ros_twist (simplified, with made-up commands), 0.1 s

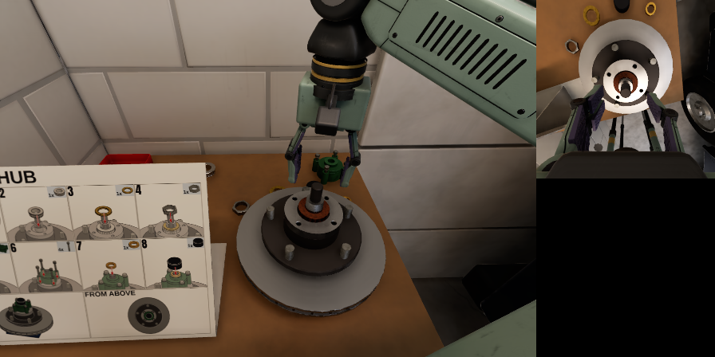R 561 -58 236, 0 0 -100, -22 -98 0, 69. Base. Camera 241 6 489, 76 5 -64, 7 -100 0

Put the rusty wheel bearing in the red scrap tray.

twist: {linear: {x: 0.000, y: 0.000, z: -0.060}, angular: {x: 0.00, y: 0.00, z: 0.00}}
gripper: {position: 0.069}
cmd_vel: {linear: {x: 0.000, y: 0.000}, angular: {z: 0.00}}
